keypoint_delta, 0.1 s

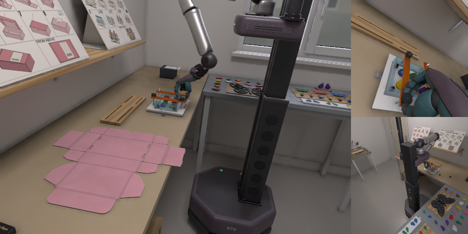R 67 430 1175, 0 100 0, -86 0 52, 18, tips 14 29 124, 24 61 125, 6 62 125, -10 40 64, -21 40 57. Base. Camera 1294, 3 42 91, 100 -7 0

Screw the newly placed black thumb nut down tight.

R499499500483501501519501498t506535485i496482493m499484492r500500497l500500498 B500500500
